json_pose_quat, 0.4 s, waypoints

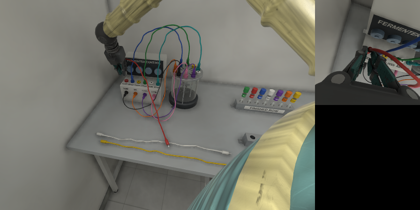R 915 115 198, 34 -17 -92, -46 -89 -1, 12. Base. Camera 134 133 602, 73 -20 -66, -27 -96 -1
{"arm": {"position": [0.915, 0.115, 0.198], "rotation": [0.044, 0.952, -0.234, 0.191], "gripper": 0.012}, "base": [0.000, 0.000, 0.000]}

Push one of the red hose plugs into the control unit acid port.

{"arm": {"position": [0.913, 0.110, 0.173], "gripper": 0.000}}
